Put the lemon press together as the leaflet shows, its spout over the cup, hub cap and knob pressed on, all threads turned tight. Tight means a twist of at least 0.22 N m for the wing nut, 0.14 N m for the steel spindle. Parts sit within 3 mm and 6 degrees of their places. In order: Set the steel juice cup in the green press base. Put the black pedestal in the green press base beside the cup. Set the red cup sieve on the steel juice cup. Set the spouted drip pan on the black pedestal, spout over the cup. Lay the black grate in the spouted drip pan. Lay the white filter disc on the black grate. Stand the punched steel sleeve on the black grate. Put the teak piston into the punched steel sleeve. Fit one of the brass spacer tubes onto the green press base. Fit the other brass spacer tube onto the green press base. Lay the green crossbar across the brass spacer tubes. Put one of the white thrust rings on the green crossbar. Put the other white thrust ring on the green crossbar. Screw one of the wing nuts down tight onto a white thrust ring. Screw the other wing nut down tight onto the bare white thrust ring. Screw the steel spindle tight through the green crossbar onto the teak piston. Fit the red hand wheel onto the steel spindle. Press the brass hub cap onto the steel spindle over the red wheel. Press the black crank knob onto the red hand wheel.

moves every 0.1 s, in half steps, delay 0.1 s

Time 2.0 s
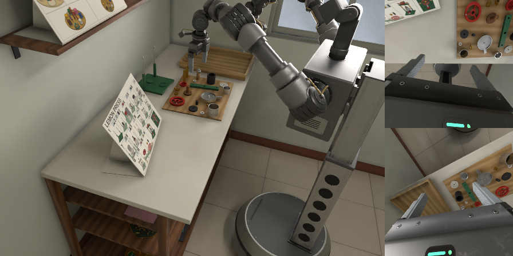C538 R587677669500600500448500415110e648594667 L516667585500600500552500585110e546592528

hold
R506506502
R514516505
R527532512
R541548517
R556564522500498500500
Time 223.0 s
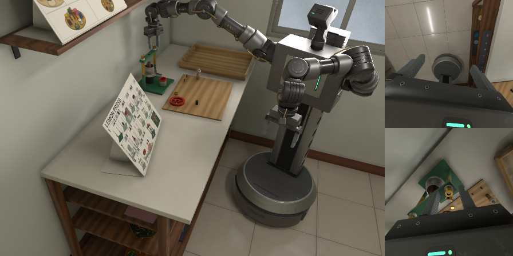C538 R453696697501600500565499576046e526626674 L596693488500600500421500561110e656618512

R500498500498470500460
R500500500500492500460
R500500500500540500460
R500498500500586500471
R502498500500612500500
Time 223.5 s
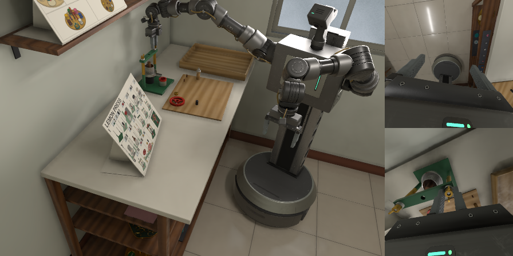C538 R453696696500600500551500586017e526626674 L596693488500600500421500561110e656618512

R502498500500618500500
R502498500500618500500
R502498500500616500500
R502498500500618500500
R500498500502616500500
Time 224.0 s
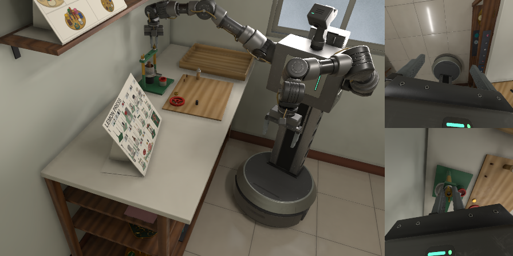C538 R453696696500600500600500493017e525628674 L596693488500600500421500561110e656618512

R500498500502616500500
R500498500500618500500
R500498500500618500500
R502498500500616500500
R502498500500614500500
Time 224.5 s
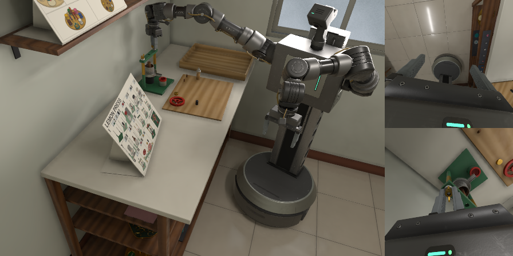C538 R453696696500600500545500411017e521635671 L596693488500600500421500561110e656618512

R502498500500614500500
R502498500502616500500
R502498500502616500500
R502498500500616500500
R502498500500610500500
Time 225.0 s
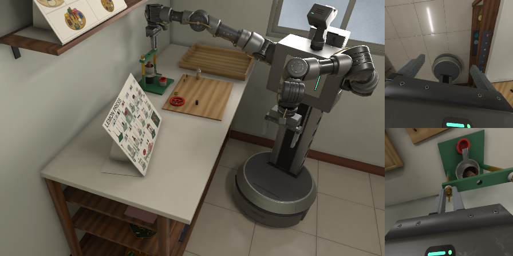C538 R453696696500600500447500415017e517644668 L596693488500600500421500561110e656618512

R502498500500586500500
R502498500502556500529
R502498500502532500500
R502498500500518500500
hold
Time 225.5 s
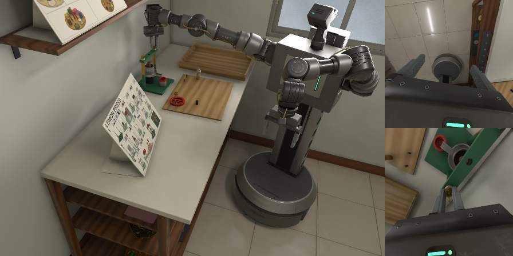C538 R453696696500600500410500456017e516648667 L596693488500600500421500561110e656618512

R500500502
hold
hold
hold
hold
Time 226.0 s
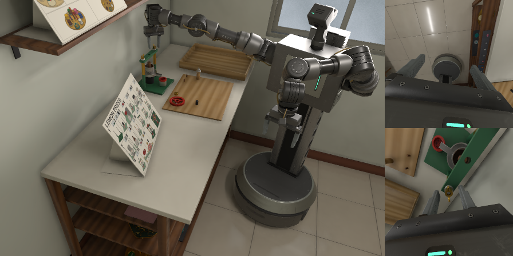C538 R453696697500600500409500459046e516648667 L596693488500600500421500561110e656618512

hold
R502500500500456500500
R500500500500414500500
R500498500500390500500
R502496500500390500500
R502498498500390502500
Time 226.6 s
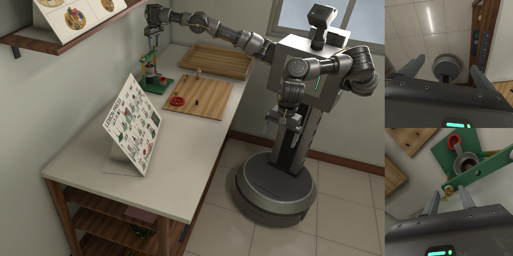C538 R453696697501600500446500416046e517644668 L596693488500600500421500561110e656618512

R500498498500390502500
R500498500500388500500
R500498502500390500500
R500500500500390500500
R500500500500390500500
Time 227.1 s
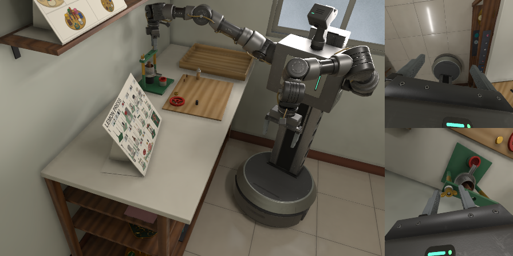C538 R453696696500600500539500408046e521634671 L596693488500600500421500561110e656618512

R502498500500388500500
R502498500500388500500
R500498500500390502500
R500500500500392502500
R500500500498392500500
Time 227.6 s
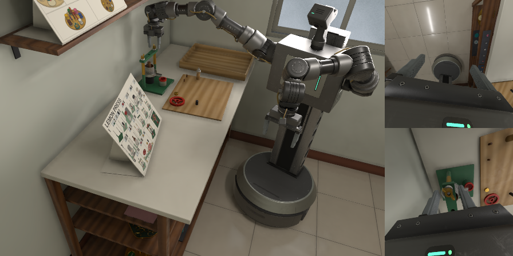C538 R453696696500600500600500491046e526627674 L596693488500600500421500561110e656618512

R500500500500390500500
R500498500500388500500
R502498500500390500500
R502498500498390500500
R500500500498390500500
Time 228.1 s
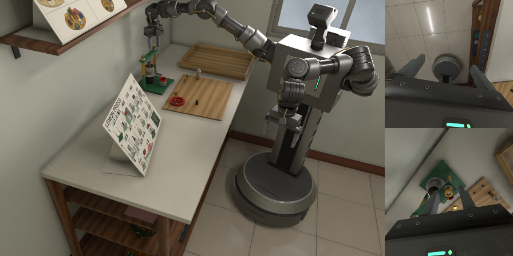C538 R453696696500600500570499571046e526626674 L596693488500600500421500561110e656618512

R500500500500390500500
R500500500500390500500
R500500500498388500500
R500500500498390500500
R502500500498392500500
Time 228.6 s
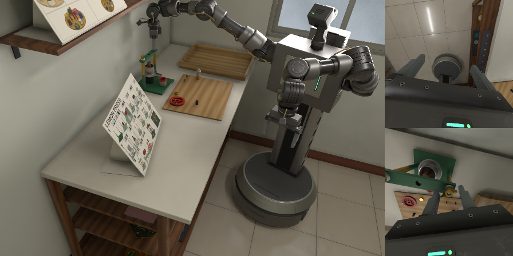C538 R453696696501600500471500596046e525629676 L596693488500600500421500561110e656618512

R500498500500390500500
R500500500500390500500
R500500500498390500500
R502500500498390500500
R502500502498394500500
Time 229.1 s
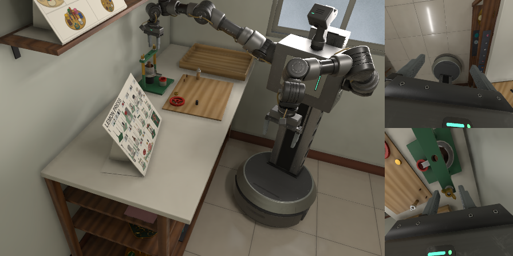C538 R453696696500600500408500539046e524634679 L596693488500600500421500561110e656618512

R502500502500418500500
R500500500500446500460
R500500498500468500460
R502500498500492500460
R502500500500540500464
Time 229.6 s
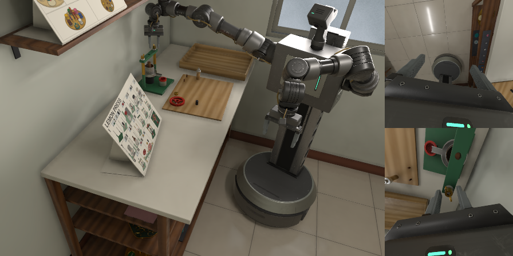C538 R453696696500600500401500485029e523640683 L596693488500600500421500561110e656618512

R500498500500588500500
R502498500500614500500
R502498500500620500500
R500498500500620500500
R500498500500618500500
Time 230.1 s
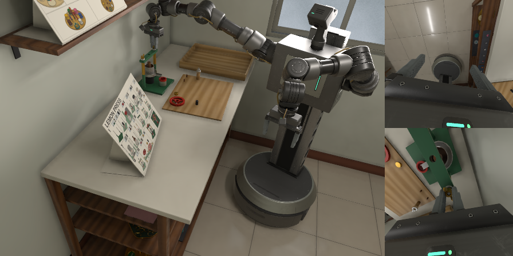C538 R453696696500600500427500568016e525632678 L596693488500600500421500561110e656618512

R500498500500622500500
R500498500500620500500
R500498500500618500500
R500498500500616500500
R500498500500618500500
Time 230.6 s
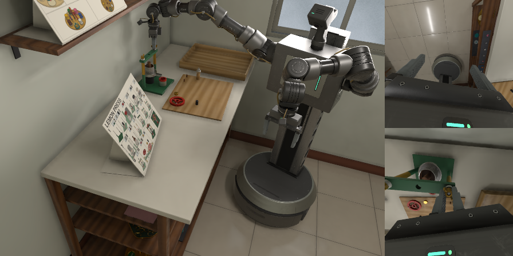C538 R453696696500600500513500599016e526627675 L596693488500600500421500561110e656618512

R500498500500618500500
R500498500500620500500
R500498500500618500500
R500498500500618500500
R500498500500618500500
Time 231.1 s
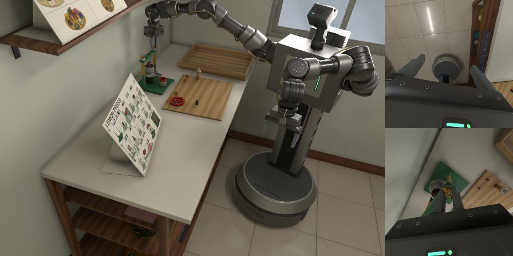C538 R453696696500600500592500539016e526626674 L596693488500600500421500561110e656618512

R502498500500616500500
R502498500500618500500
R502498500500620500500
R502498500500618500500
R502498500500618500500e485526491
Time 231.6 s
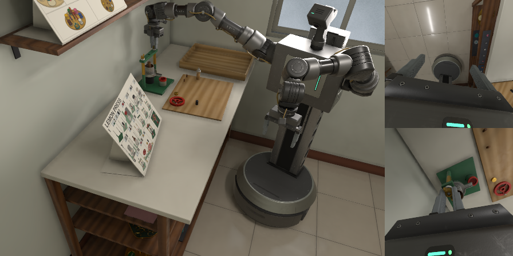C538 R453696696500600500580500440016e524630673 L596693488500600500421500561110e656618512

R502498500500618500500
R502498500500618500500
R502498500500618500500
R502498500500618500500
R502498500500618500500
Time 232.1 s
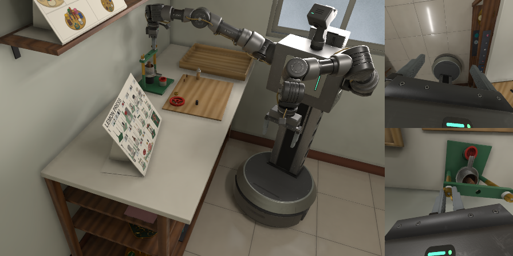C538 R453696696500600500478500402016e519640669 L596693488500600500421500561110e656618512

R502498500500618500500
R502498500500612500500
R502498500500588500500
R502498500500558500530
R502498500500532500500
